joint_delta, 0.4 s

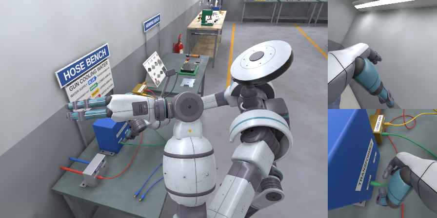R joints 74 20 -63 93 25 -106 166, 804 -27 90, 57 28 -77, -10 -91 -41, 15, tips 23 33 133, 26 82 135, 9 55 84. L joints 71 65 8 130 33 -92 94, 568 493 755, 95 -16 -28, -27 -87 -41, 119, tips 21 14 152, 30 -130 154, 6 -130 154. Torso joints 508. Base. Camera 255 886 1058, 23 -79 -57, -97 -26 -4

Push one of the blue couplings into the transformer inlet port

R495512512569512442516499t501501500i500501499m500500509 L498500500500499500500500
